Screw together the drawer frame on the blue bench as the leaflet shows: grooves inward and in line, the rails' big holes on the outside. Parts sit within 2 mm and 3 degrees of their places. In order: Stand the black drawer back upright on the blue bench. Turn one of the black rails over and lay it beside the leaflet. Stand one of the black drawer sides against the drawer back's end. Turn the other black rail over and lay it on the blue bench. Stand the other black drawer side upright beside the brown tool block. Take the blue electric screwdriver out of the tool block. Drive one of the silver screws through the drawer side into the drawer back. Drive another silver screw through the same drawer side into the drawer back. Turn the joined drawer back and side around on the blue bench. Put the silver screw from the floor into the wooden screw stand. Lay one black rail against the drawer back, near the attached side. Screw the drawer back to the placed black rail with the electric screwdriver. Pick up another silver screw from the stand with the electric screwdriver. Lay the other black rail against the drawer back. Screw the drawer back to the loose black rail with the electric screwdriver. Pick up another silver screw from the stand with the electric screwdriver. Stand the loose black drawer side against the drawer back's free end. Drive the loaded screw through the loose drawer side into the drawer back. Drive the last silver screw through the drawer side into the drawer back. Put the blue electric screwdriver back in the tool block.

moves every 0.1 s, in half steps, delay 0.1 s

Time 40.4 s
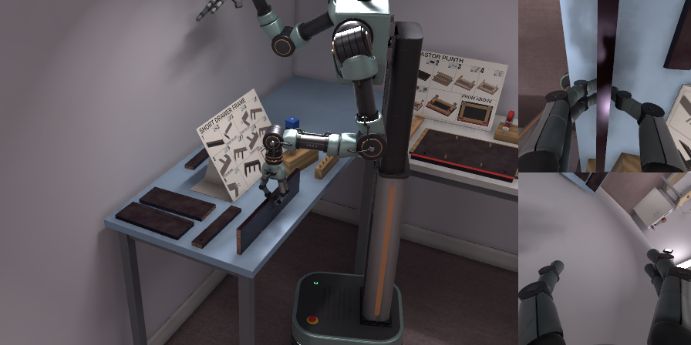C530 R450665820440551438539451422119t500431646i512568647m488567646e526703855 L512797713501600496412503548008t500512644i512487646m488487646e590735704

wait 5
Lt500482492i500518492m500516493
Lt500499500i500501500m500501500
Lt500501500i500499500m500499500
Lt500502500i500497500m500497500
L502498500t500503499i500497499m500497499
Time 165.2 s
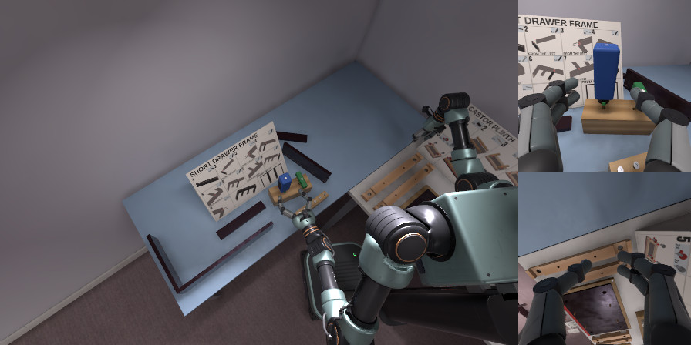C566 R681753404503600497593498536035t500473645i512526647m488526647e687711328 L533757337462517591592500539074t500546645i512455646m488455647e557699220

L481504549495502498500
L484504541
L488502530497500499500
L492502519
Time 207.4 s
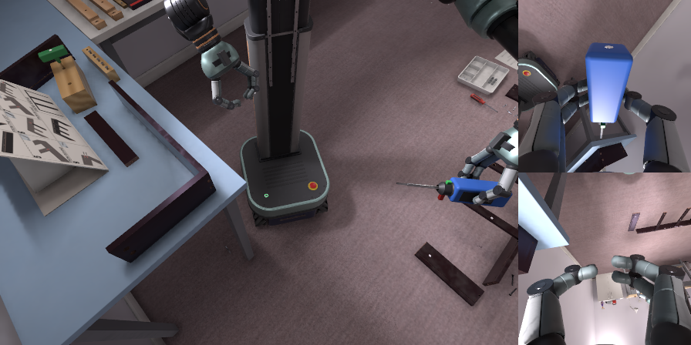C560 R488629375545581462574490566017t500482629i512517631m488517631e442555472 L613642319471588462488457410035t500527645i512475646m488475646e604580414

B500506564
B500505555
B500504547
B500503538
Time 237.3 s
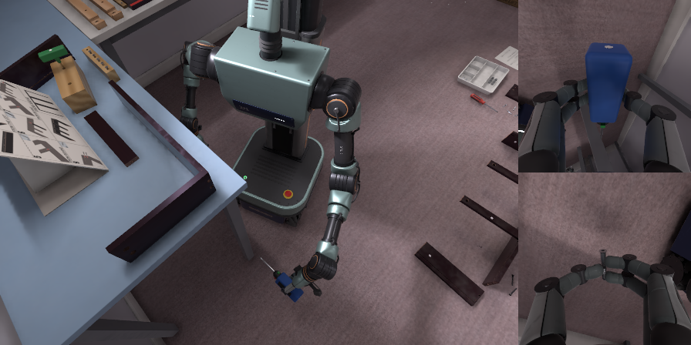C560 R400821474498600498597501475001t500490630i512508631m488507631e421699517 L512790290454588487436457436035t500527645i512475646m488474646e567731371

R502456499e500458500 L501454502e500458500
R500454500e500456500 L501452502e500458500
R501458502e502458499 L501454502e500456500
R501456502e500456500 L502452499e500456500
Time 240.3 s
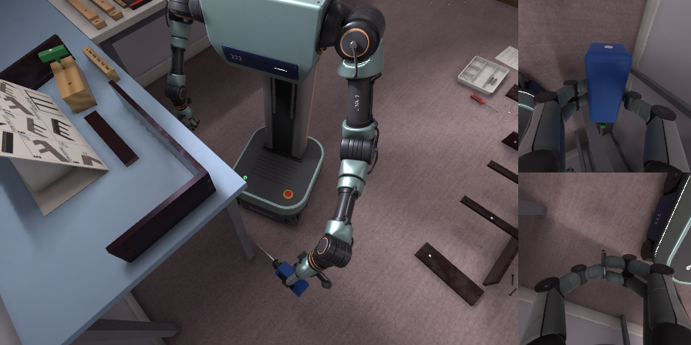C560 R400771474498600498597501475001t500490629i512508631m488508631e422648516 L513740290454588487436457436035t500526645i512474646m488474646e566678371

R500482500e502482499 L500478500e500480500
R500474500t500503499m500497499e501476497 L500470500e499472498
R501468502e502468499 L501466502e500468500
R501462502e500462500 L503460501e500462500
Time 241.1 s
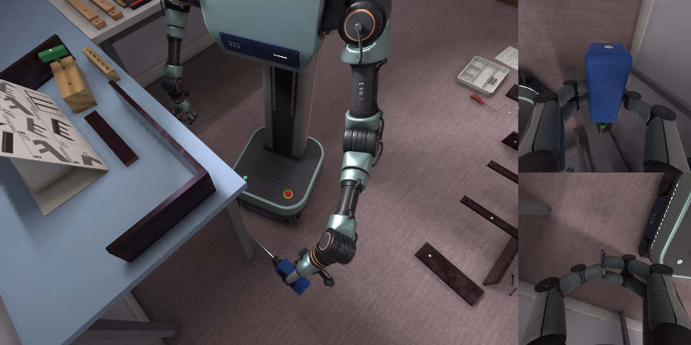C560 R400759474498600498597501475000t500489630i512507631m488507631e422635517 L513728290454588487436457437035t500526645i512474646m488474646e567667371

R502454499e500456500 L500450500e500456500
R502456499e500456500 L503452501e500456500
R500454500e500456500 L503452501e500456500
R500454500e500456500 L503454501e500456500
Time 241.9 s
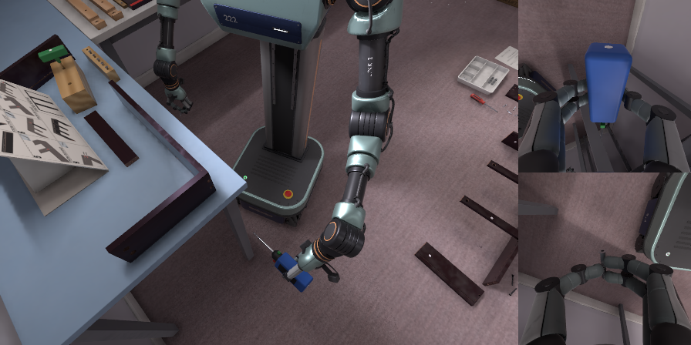C560 R400740474498600498597501475000t500490630i512507631m488507631e421616517 L513709290454588487436457437035t500526645i512474646m488474646e567648371

R501456502e500456500 L500452500e500456500
R502456499e500456500 L502452499e500456500
R502456499e500458500 L502454499e500456500
R500458500e502458499 L503456501e500458500
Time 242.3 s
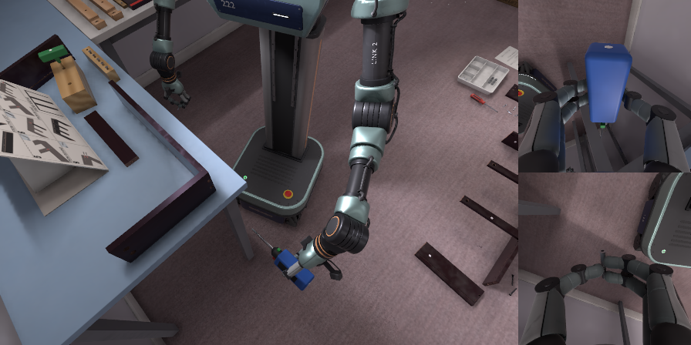C560 R400730474498600498597501475000t500490630i512507631m488507631e421607517 L512699290454588487436457437035t500526645i512474646m488474646e567639371

R501454502e498456501 L501452502e500458500
R501454502e498456501 L501452502e500458500
R501456502e500458500 L501454502e500458500
R501458502e502460499 L503456501e500458500
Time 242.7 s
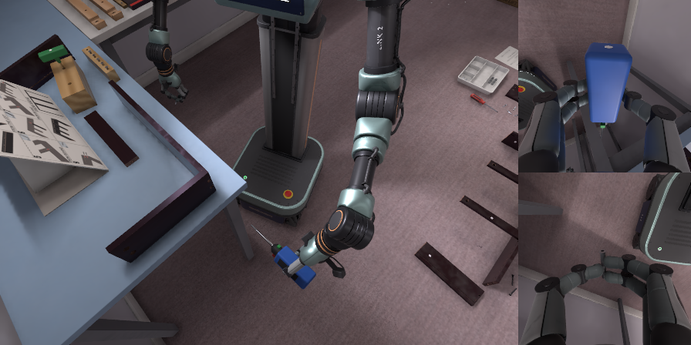C560 R400721474498600498597501475000t500490630i512507631m488507631e421598517 L512690290454588487436457437035t500526645i512474646m488474646e567630371

R503458501t500505496i500498499e502460499 L503456501e500458500
R503454501e500456500 L503452501e502456499
R501454502e500456500 L501452502e500456500
R501454502e498456501 L501452502e500456500
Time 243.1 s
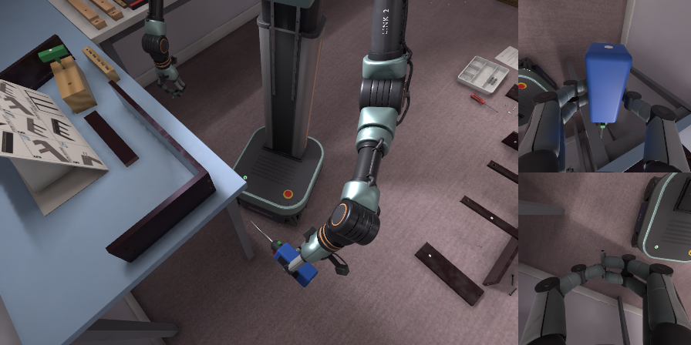C560 R401712474498600498597501475000t500490630i512507631m488507631e421589517 L513682289454588487436457437035t500526645i512474646m488474646e567621371

R500456500e500458500 L501454502e500456500
R500456500e500458500 L503452501e502458499
R501458502e502458499 L503454501e500458500
R503456501e500458500 L503454501e500458500
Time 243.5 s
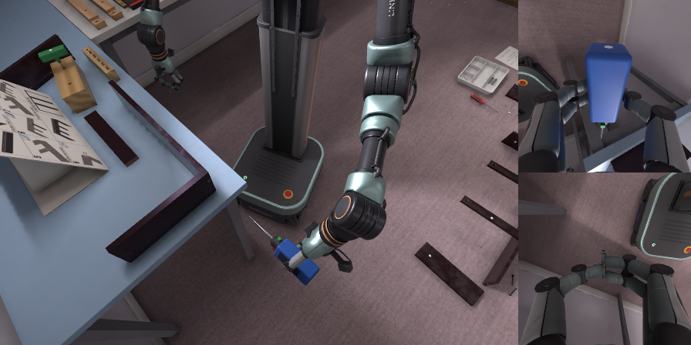C560 R400703474498600498597501475000t500490630i512508631m488507631e421580517 L512673290454588487436457436035t500526645i512474646m488474646e567612371

R503458501e500458500 L501456502e500458500
R501456502e500458500 L501452502e500458500
R501458502e502458499 L501454502e500458500
R500456500e500456500 L503454501e500456500
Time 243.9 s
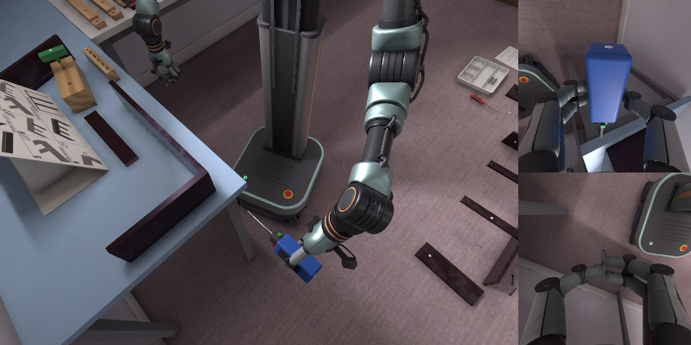C560 R400695474498600498597501475000t500490630i512508631m488507632e421572517 L512664290454588487436457436035t500526645i512474646m488474646e567604371

R501456502e500458500 L503454501e500458500
R501456502e500458500 L503454501e500458500
R503456501e500456500 L501454502e500456500
R503456501e500458500 L501456504e500458500
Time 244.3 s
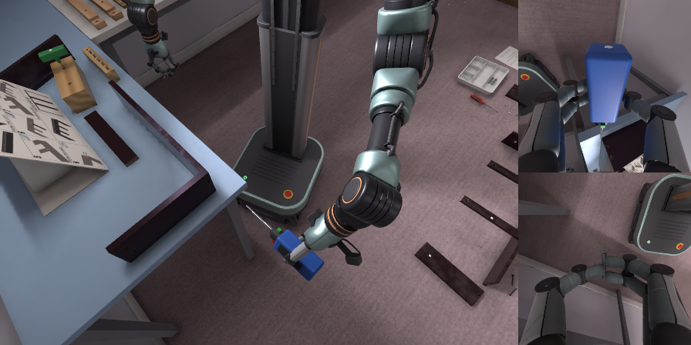C560 R400686474498600498597501475001t500490629i512508631m488507632e421563517 L512655289454588487436457437035t500526645i512474646m488474646e567595371

R501456502e500458500 L501454502e500458500
R501458502e502458499 L503454501e500456500
R501464502e507466496 L503460501e500456500
R503472501t500504498i500495498m500497498e509472495 L503468501e498460501
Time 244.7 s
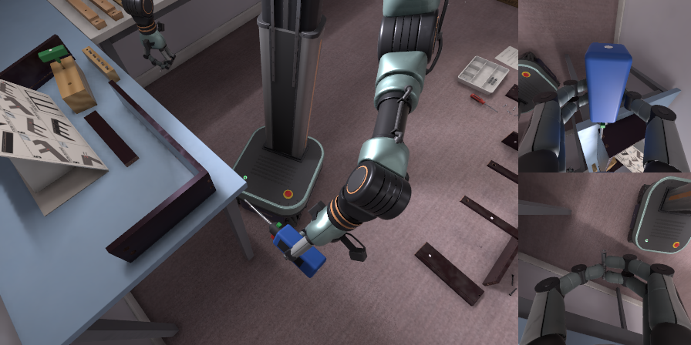C560 R400677474498600498597501475001t500490629i512508631m488507632e421554517 L512646290454588487436457437035t500526645i512474646m488474646e567586371

R501478502e506478498 L501476502e498472501
R501486502e502486499 L501484502e500486500
hold
L503492501
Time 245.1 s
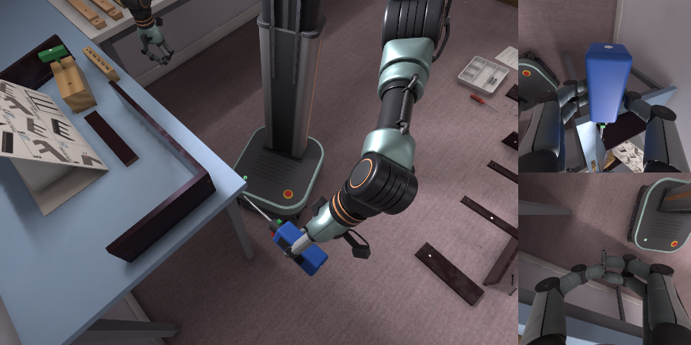C560 R400673474498600498597501475000t500490630i512508632m488507632e423550516 L512642290454588487436457436035t500526645i512474646m488474646e566580371

R501496502
hold
hold
R513498489497506497500
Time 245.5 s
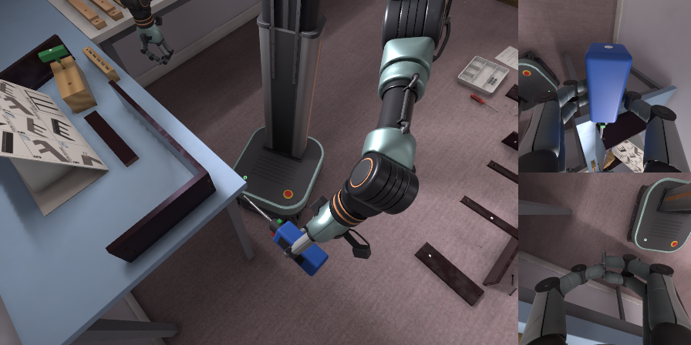C560 R400672474498600498597501475000t500490630i512508632m488507632e422549516 L513642289454588487436457436035t500526645i512474646m488474646e566580371

R526498475491512492500
R543496452483520487500
R556494433479528480500
R563492421475534474500
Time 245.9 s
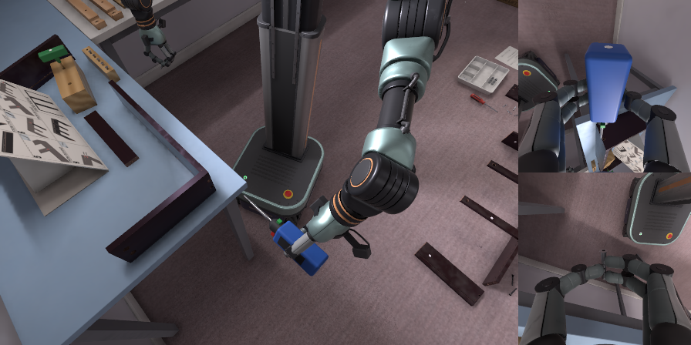C560 R405672468503600491594494467000t500490630i512508632m488507632e424550516 L513642289454588487436457436035t500526645i512474646m488474646e566580371

R564486412472536473500
R560480411472536473500
R556474408472538471500 L501494502
R552468407472536471500 L501480504
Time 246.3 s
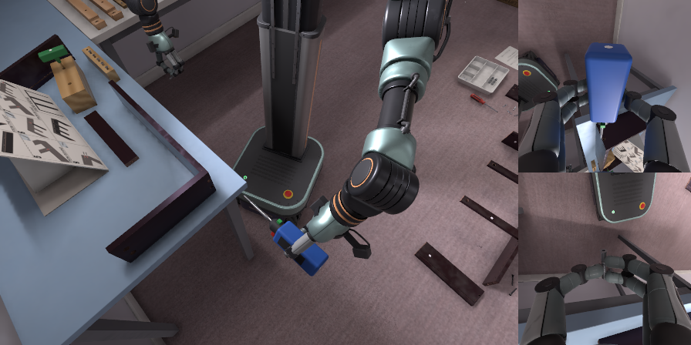C560 R418670450516594471580470448000t500490630i512508632m488507632e430555515 L513642289454588487436457436035t500526645i512474646m488474646e566580371

R546464407472534471500 L501464504
R541458405472536471500 L495442504499504503500
R536454409473536469500 L486430509499512504500
R532448410473536469500 L470434516495526510500
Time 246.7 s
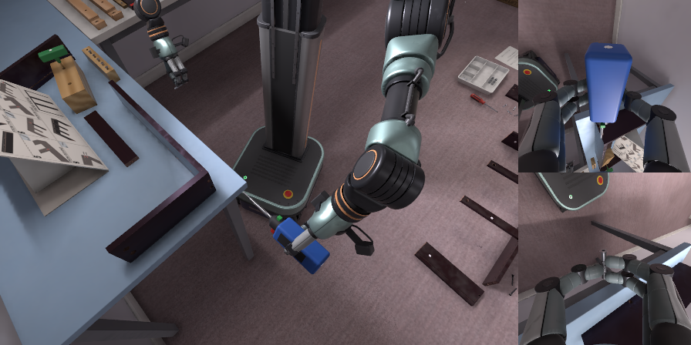C560 R428662429524582448556444438000t500490630i512508632m488507632e436559512 L512635290453588488435457437035t500526645i512474646m488474646e568579371

R527444407471536467500 L451448524492540515500
R519438410471536467500 L435464532488552521500
R514434413470536466500 L423470535485560526500
R508430415469534464500 L421472536482560529500
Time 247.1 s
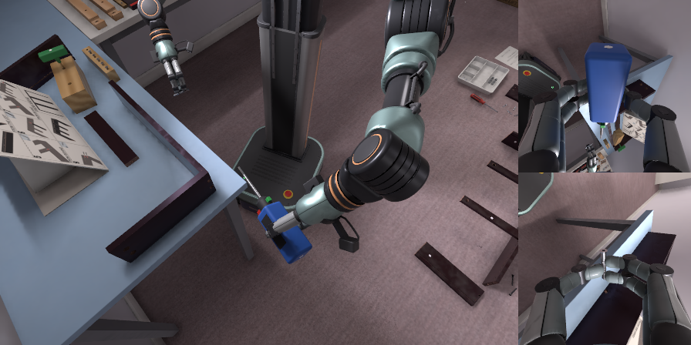C560 R434651410525564427524423441000t500490630i512508632m488507632e443563509 L503625294443582496426447458035t500526645i512474646m488474646e566579370

R505426418469534464500 L425468535479558532500
R499420420469536462500 L428462536474556536500
R495418426470536459500 L430460537472554538500
R486418431469534457500 L434456536472550538500
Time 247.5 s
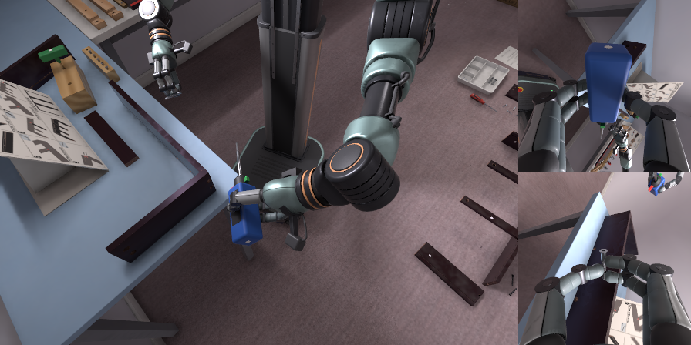C560 R435635391517540410488410457000t500490630i512508632m488507631e450567505 L486619302428568512431428499035t500526645i512474646m488474646e558579368

R480412433467534456500 L433452534469550541500
R476412440466534454500 L437450533468544544500
R474412445466534452500 L440448534467542547500
R471414450465530450500 L444442535465540549500
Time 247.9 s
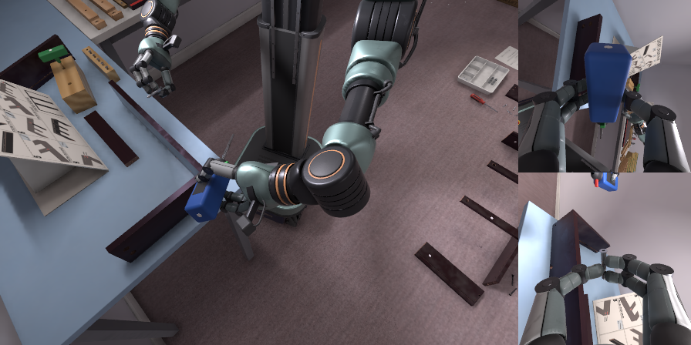C560 R430617377503516401453413485000t500490630i512508632m488507631e457571500 L472609309418550527460415535035t500526645i512474646m488474646e551578366

R474422452468524452500 L447440532464536550500
R487446447477508455500 L449440531462532552500
R506474439490492461500 L451438531462528552500
R520510439505476469500 L459440528464522550500
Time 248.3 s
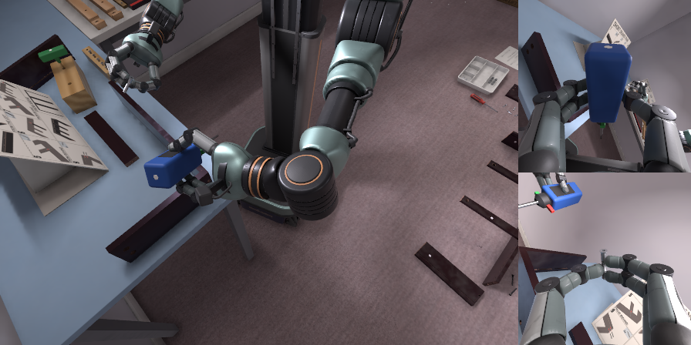C560 R425602366489496401425435511000t500490630i512508632m488507631e463575491 L460597315412528539503422562035t500526645i512474646m488474646e543577365

R527534441515468474500 L462442525467520548500
R522552445528466476500 L466444526467516548500
R512564452536472476500 L468442525468514550500
R500570460543482478500 L470444524468512550500
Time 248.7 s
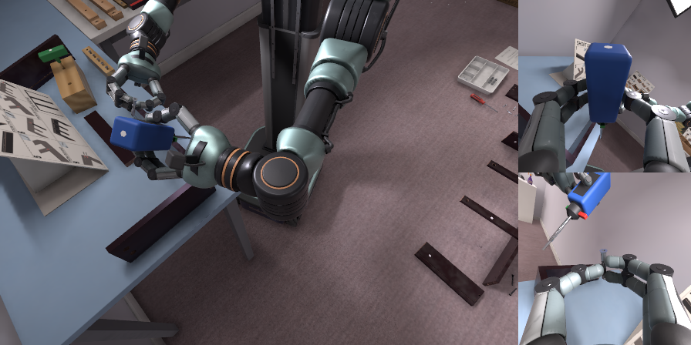C560 R430608353509506401413451490000t500490630i512508632m488507631e458581480 L452585321413507548537446576035t500526645i512474646m488474646e537575364

R485574467548490480500 L472442524467510553500
R475570474547498483500 L474452525470506550500
R474552485536502488500 L478476522478504536500
R481530494523504495500 L481502521487502523500
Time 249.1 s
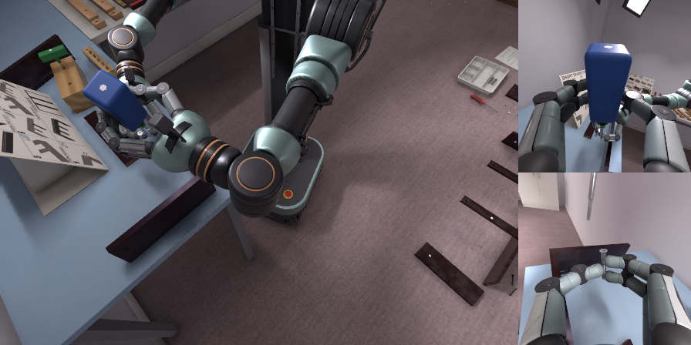C560 R428623345520534408409471470000t500490630i512508632m488507631e450585469 L445574325417488554556482581035t500526645i512474646m488474646e531573364

R491512499512502498500 L487522519
L491532518497500505500
L494526513
Rt500503498i500495497m500496497 L496516508
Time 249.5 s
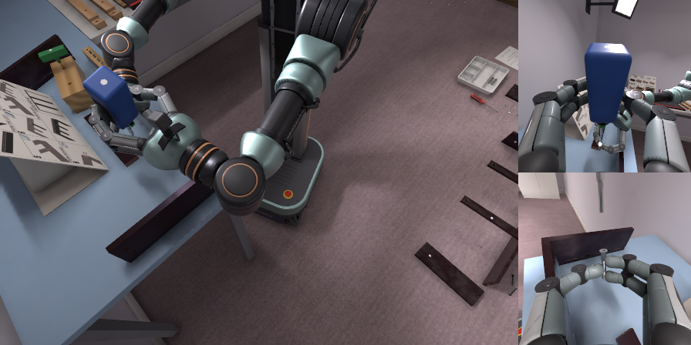C560 R425628344519544412408477468000t500490630i512508632m488507631e447586466 L442578329419482556558494581035t500526645i512474646m488474646e528572364

L499506504499500498500
hold
hold
hold
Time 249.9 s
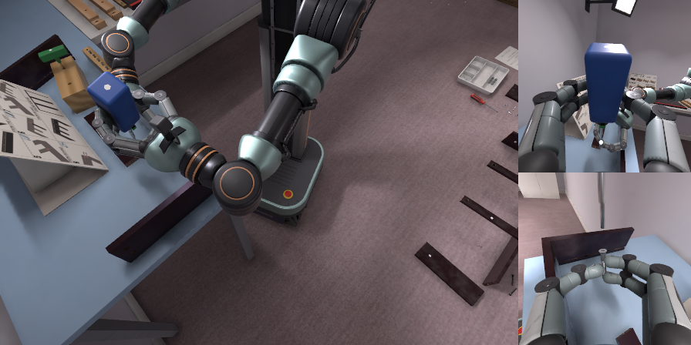C560 R425628344519544412408477468000t500490630i512508631m488504629e447586466 L441580329419483556558494581035t500526645i512474646m488474646e527572364

hold
R503496503
L503496501
R503496503
R503498503
hold
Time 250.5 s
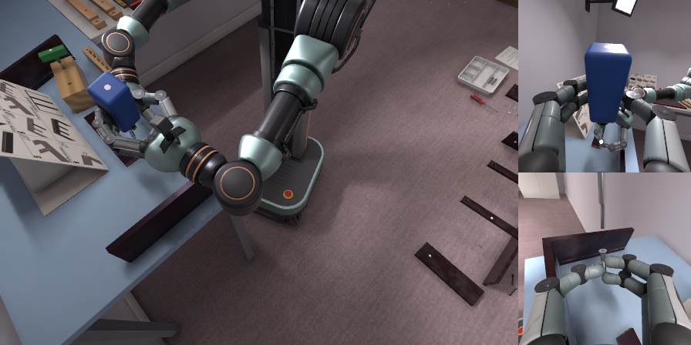C560 R425628344519544412408477468000t500490630i512508631m488503629e448586466 L441580329419483556558494581035t500526645i512474646m488474646e527572364

hold
L500504506
L499510509
L497514509
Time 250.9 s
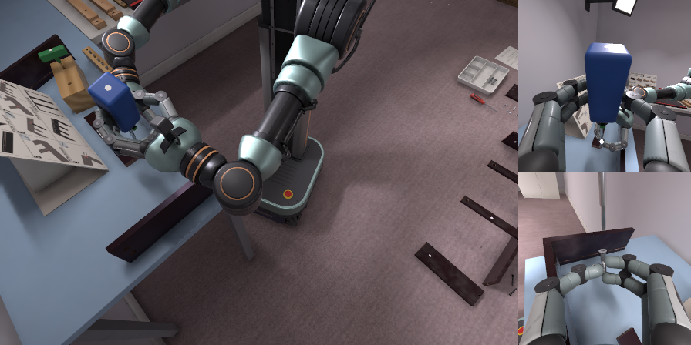C560 R425628344519543412408477468000t500490630i512508631m488503629e448586466 L441581330419483556558494581035t500526645i512474646m488474646e527572364

L497514509
L499512509
L498508507
L499504504
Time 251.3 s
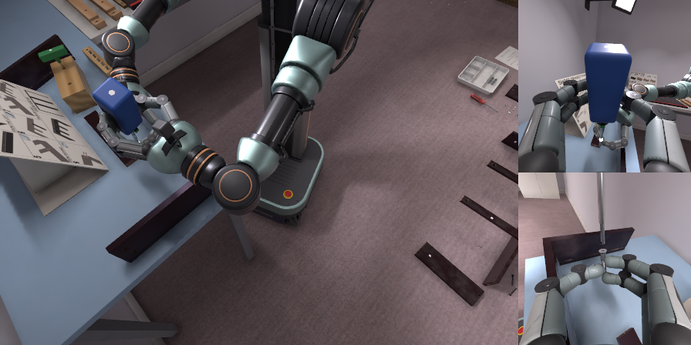C560 R425628344519543412408477468000t500490630i512508631m488503629e448586466 L440584331419483556558494581035t500526645i512474646m488474646e527571364

hold
hold
hold
L501500504
hold
